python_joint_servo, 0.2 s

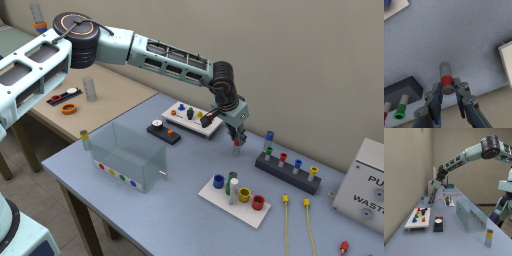R joints 164 -80 113 78 93 52 -47, 691 -231 841, 37 -14 -92, 33 94 -1, 23. Torso joints 391. Base. Camera -23 -432 1443, 70 37 -62, 48 -88 2
arm.servo_j([2.861, -1.402, 1.980, 1.367, 1.616, 0.906, -0.817])
arm.gripper.move(0.023)
torso.move(0.391)
base.move(0.000, 0.000, 0.000)

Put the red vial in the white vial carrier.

arm.servo_j([2.857, -1.390, 1.972, 1.373, 1.606, 0.915, -0.814])
arm.gripper.move(0.019)
